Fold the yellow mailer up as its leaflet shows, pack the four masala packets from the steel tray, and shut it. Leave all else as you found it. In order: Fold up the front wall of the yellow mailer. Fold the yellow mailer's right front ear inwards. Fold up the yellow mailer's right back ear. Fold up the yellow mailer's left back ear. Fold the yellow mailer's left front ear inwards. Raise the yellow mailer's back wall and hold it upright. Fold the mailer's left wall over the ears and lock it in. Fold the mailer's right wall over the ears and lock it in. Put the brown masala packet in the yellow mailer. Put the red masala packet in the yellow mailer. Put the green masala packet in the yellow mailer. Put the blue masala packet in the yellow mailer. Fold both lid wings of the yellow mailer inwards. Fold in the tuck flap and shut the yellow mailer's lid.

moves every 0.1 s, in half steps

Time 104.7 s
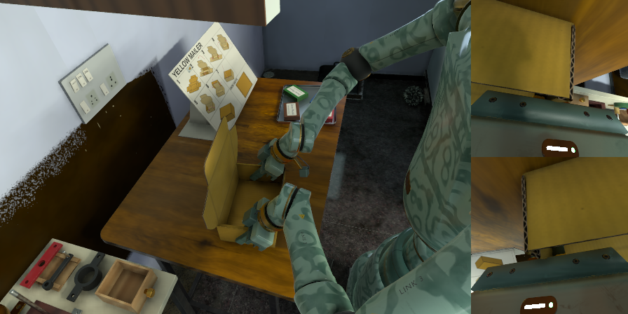C544 R492677410438577513479500402010e572617457 L482678359439578513479500402009e526623282

R499534506
R499532506
hold
hold
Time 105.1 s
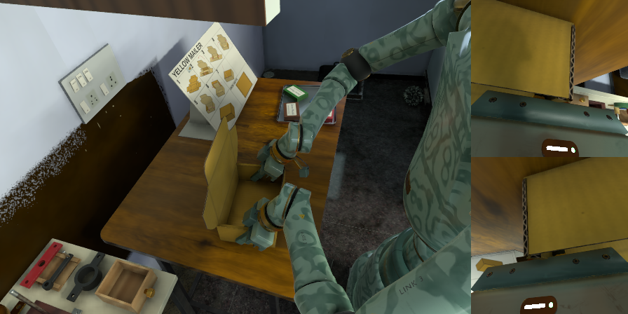C544 R492678410440579513479500402010e571617456 L482678359439578513479500402009e526623282

hold
hold
R497528505503498506508
hold
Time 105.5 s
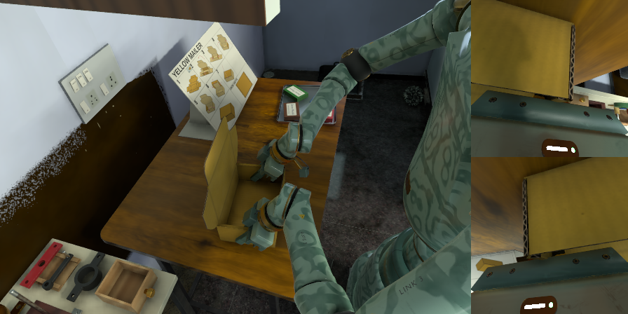C544 R492678410440579514479501402010e571617456 L482678359439578513479500402009e526623282

hold
hold
R499504502500498504530 L504498500500502500531
R503480499499500497500e497488510 L510476498498502495500
R513456498498500487500e491474513 L516452495497500485500
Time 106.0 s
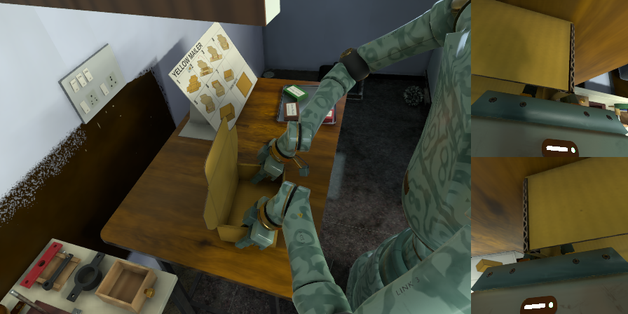C544 R492677410442581513479500402040e571617457 L483676359442580513478500402040e525623281

R525438495494500477500e484464514 L525440491494500472500
R529438497492500467500e479458514 L529440488492500464500
R523442503492498464500 L522444489492502464500
R517452520494488468500 L515448485493512469500
